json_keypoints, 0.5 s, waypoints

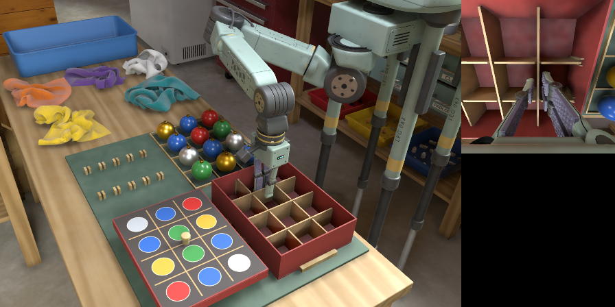R 559 115 62, 0 -1 -100, 1 -100 1, 15. Base. Camera 1076 776 751, -43 -69 -58, -86 52 2
{"arm": {"points": [559.3, 115.3, 181.5, 559.0, 132.0, 61.4, 559.5, 97.2, 61.6]}, "base": [0.0, 0.0, 0.000]}

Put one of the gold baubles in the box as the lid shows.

{"arm": {"points": [559.1, 114.3, 202.4, 559.1, 131.6, 82.3, 559.6, 95.6, 82.5]}, "base": [0.0, 0.1, 0.000]}
